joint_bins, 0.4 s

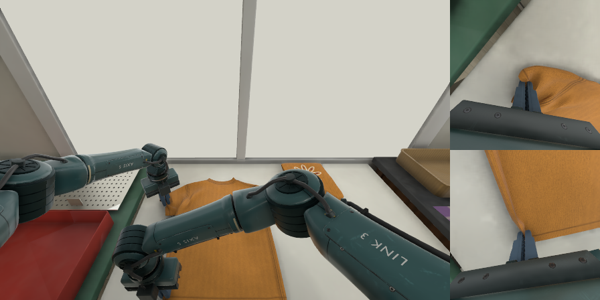R joints 76 -18 -112 74 -98 75 97, 314 148 795, 0 -9 -100, 0 -100 9, 3. L joints 79 22 -108 51 -85 66 63, 592 212 799, 1 1 -100, 55 -83 0, 3. Torso joints 412. Base. Head 0 35. Camera 118 0 1357, 82 0 -57, 0 -100 0

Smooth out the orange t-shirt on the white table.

133 142 133 149 124 119 134 3 141 134 125 154 118 129 127 1 128 128 128 128 128 128
